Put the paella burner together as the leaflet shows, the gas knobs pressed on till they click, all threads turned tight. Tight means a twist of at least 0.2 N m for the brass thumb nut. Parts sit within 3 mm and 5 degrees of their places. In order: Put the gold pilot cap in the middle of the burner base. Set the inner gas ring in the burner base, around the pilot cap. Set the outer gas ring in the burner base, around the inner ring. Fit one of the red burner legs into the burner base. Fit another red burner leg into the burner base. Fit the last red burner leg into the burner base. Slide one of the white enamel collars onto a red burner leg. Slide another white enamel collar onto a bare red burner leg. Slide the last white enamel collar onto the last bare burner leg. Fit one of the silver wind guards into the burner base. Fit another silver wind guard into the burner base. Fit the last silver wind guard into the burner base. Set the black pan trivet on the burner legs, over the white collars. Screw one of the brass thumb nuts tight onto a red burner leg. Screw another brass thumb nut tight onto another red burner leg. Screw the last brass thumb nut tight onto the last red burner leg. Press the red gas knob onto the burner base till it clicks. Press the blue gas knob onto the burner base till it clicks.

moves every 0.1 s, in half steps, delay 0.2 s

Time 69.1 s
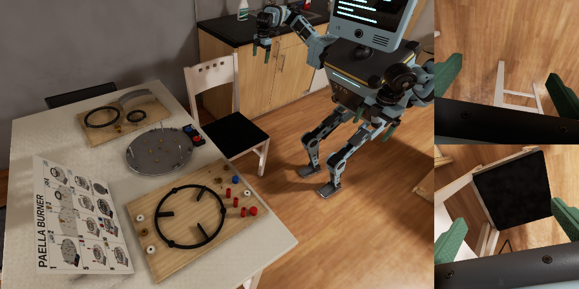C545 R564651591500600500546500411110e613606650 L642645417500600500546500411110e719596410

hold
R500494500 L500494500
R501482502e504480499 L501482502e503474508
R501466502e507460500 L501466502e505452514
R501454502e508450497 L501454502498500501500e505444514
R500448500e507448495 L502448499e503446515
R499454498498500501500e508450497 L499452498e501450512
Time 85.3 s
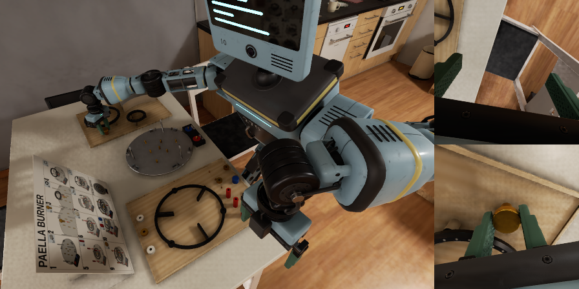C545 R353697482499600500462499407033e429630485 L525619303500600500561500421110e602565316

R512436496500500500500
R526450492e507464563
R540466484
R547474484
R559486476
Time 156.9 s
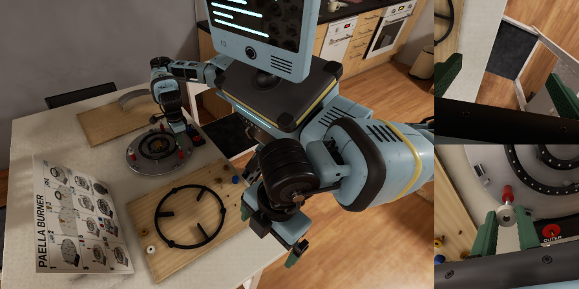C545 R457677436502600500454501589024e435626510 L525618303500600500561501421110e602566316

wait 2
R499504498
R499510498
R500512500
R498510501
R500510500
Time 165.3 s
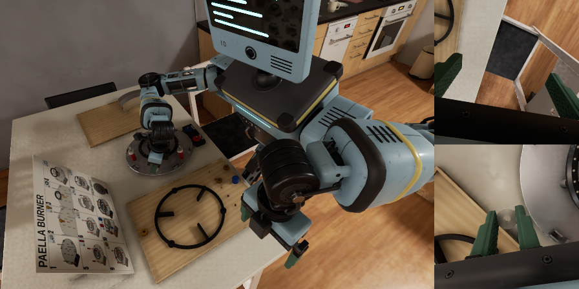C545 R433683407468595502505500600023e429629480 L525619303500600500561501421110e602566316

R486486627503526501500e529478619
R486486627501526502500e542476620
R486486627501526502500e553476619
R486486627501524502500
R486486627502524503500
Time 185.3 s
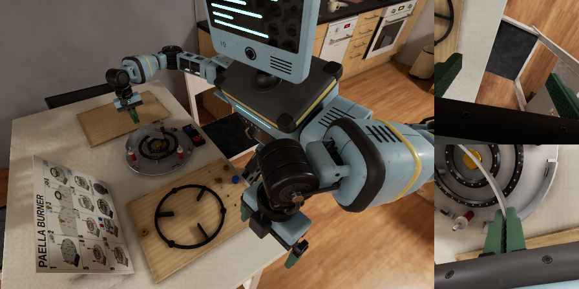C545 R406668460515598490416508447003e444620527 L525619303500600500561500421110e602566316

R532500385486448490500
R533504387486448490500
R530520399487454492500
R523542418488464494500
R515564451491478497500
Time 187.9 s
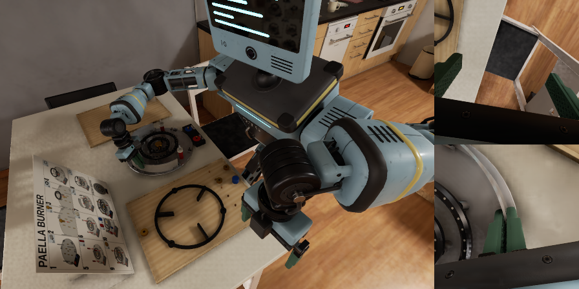C545 R418693416533594490470501405003e430633491 L526619303500600500561501421110e602566316

R499500503
hold
hold
R499496503500498500500
R499490503
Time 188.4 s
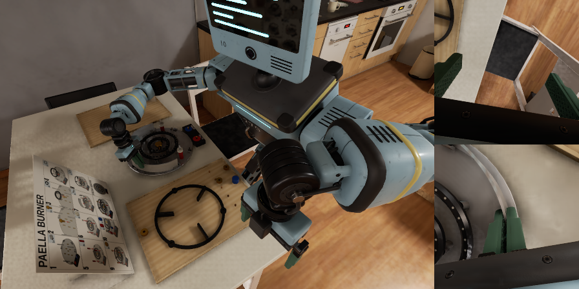C545 R418692416533594489469500405003e430633492 L525619303500600500561500421110e602566316

R499486503
R498486501
hold
R500496500
hold
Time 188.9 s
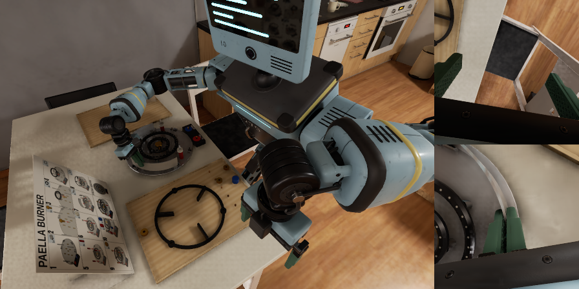C545 R418690416533594489469500405003e430632492 L526618303500600500561500421110e602566316

hold
hold
R502502499498496494500
R502504499496494488500
R502506499496496491500
R502508499499500496500
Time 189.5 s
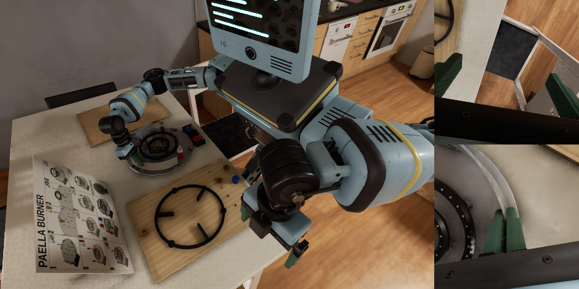C545 R418690416535593489470500405003e430632492 L526618303500600500561500421110e602566316

R500510500
R500510500
R500510500
R500512500
R500512500
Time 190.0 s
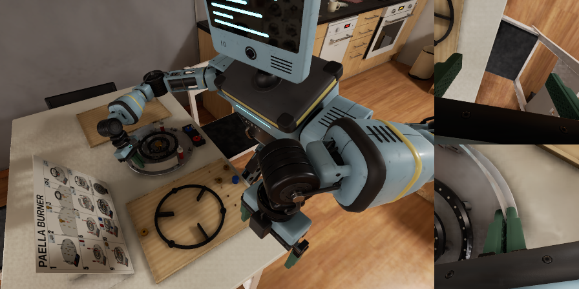C545 R419692416541591489471501404003e430634490 L526618303500600500561500421110e602566316

R500512500
hold
hold
hold
R499498503498500501500
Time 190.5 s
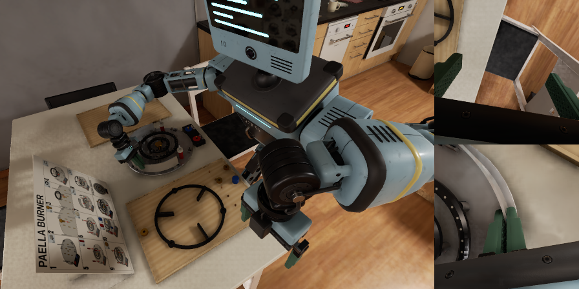C545 R419694416541591489472501404003e430634490 L526619303500600500561500421110e602566316

R499488503500498500500
R500480500
R502480499
hold
hold
hold
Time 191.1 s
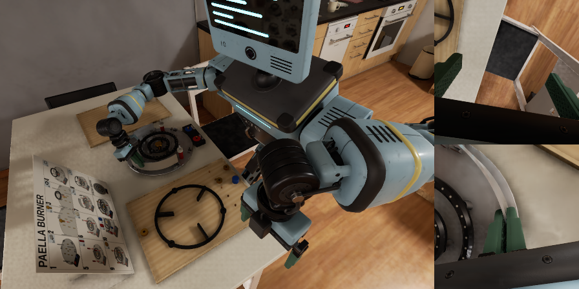C545 R419690416541591490473501404003e430633490 L525619303500600500561500421110e602566316

R497500499501502502500
R496500501500506507500
R497502499501508509500
R498506501
R500508500
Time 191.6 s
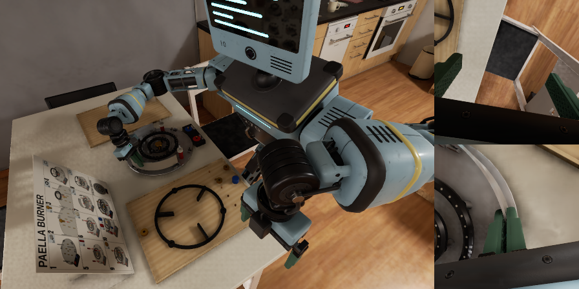C545 R418690416537592489470500405003e430633491 L525619303500600500561500421110e602566316

R500510500
R500510500
R500510500498500501500
R500508500
R500508500
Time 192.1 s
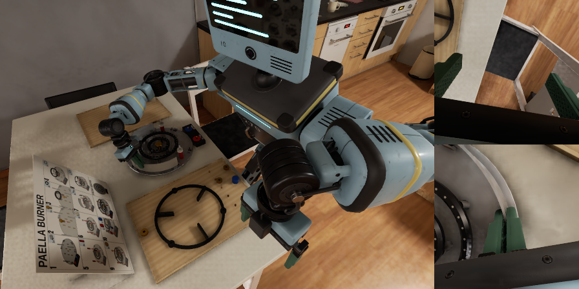C545 R418693416536593489469501405003e430634491 L525619303500600500561500421110e602566316

R500506500
R500504500
hold
hold
R500502500500500500510
hold
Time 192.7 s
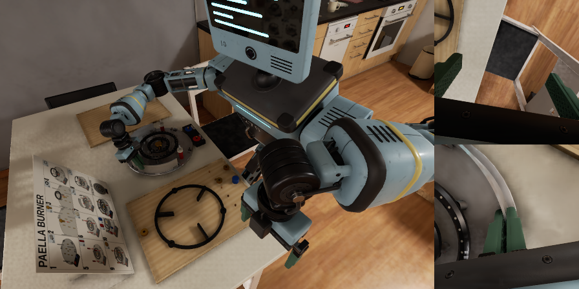C545 R418694416535593488469500405003e431634491 L526618303500600500561500421110e602566316

hold
hold
R500488500
R498468501
R495446511500498500500e497472509
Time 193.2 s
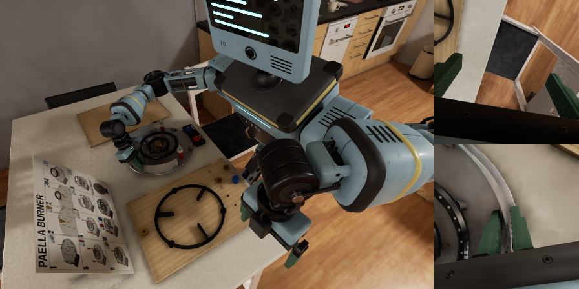C545 R418695416535593489469500405013e431634491 L525619303500600500561500421110e602566316

R491430526498494501500e499464523
R482438551496488505500
R471464581496482508500
R464488603495478511500
R460500611495476511500
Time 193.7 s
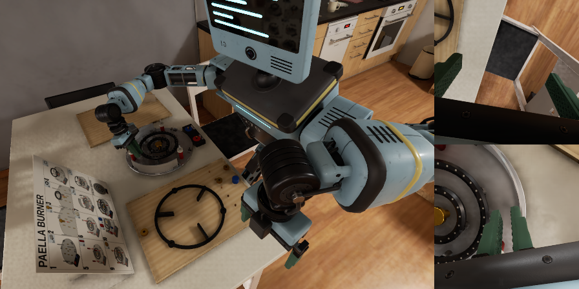C545 R415680424533594489475497403013e431628497 L526619303500600500561501421110e602566316

R460506611495474511503
R461506612498474511500
R461506612498474511500
R461506612497474509500
R460506611497476509500
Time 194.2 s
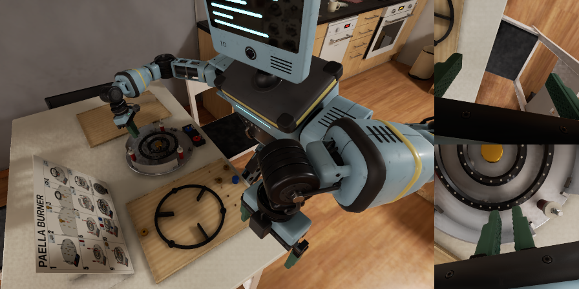C545 R404680455525596492499492400016e438626517 L525619303500600500561501421110e602566316

R460506611498476511500
R460506611498474511500
R461506612500474510500
R461506612500474510500
R460504611500474510500
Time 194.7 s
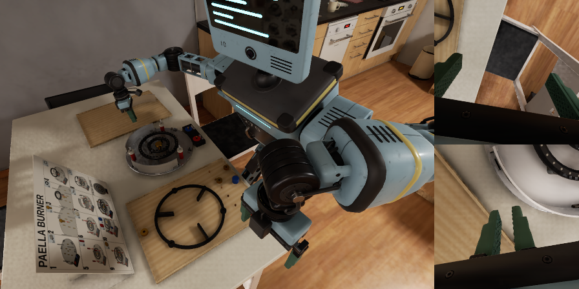C545 R394681487517598494524490403016e448623531 L526619303500600500561501421110e602566316

R460504611501474512503
R461506612501474512500
R461506612500474510500
R460506611501474509500
R460506608502474510500
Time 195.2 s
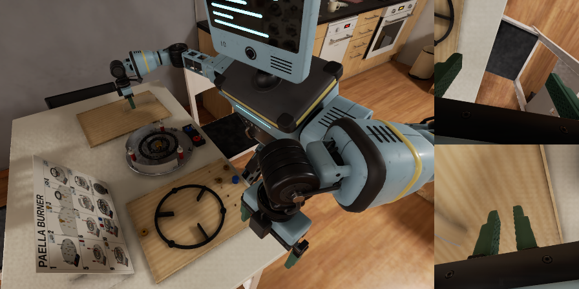C545 R384683519509600497548493413019e453621537 L526619303500600500561501421110e602566316

R463504604502474510500
R468504588503478508500
R477504562503486505500
R487502534502492503500e486498488
R494500512
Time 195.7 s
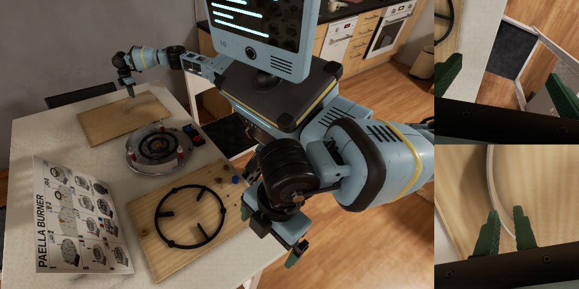C545 R375684546502600500567499425019e450623535 L526618303500600500561500421110e602566316

R497500502501498502500
R499502498
hold
R502508499
R502520499501502502500
